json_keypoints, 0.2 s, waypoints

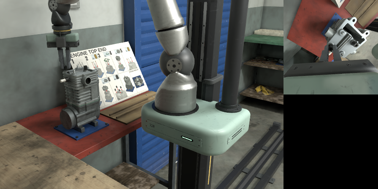R 206 -400 1008, 0 0 -100, -68 73 0, 12. Base. Camera 806 509 1273, -71 -62 -35, -65 76 -1
{"arm": {"points": [206.2, -400.1, 1128.1, 217.3, -412.0, 1008.2, 195.3, -388.5, 1008.1]}, "base": [0.0, 0.0, 0.000]}

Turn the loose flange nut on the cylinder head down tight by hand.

{"arm": {"points": [206.1, -399.2, 1128.3, 209.0, -409.0, 1008.3, 203.2, -389.7, 1008.3]}, "base": [0.0, -0.1, 0.000]}
